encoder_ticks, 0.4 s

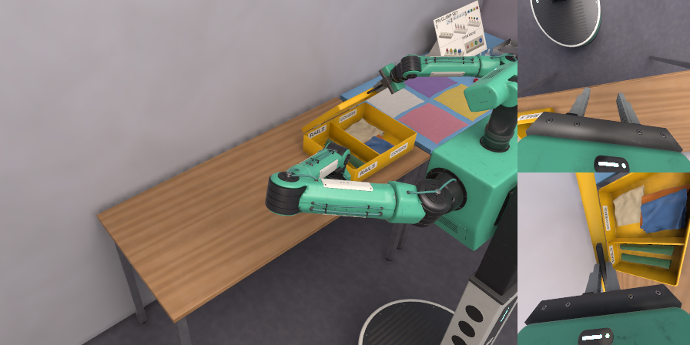R joints 92 54 -91 107 58 -67 -31, 702 -275 372, 64 1 -77, -77 -1 -64, 10. L joints 110 57 -123 132 87 -70 52, 424 251 255, 0 -1 -100, 35 94 0, 51. Torso joints 757. Base. Camera -412 1202 1519, 59 -45 -67, -61 -79 -1
3100,2660,1018,3261,2713,1282,1692,10,3304,2698,644,3549,3040,1247,2638,51,757,0,0,2048

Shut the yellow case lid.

3053,2722,983,3383,2540,1323,1816,9,3305,2698,644,3550,3039,1246,2640,51,757,0,0,2048
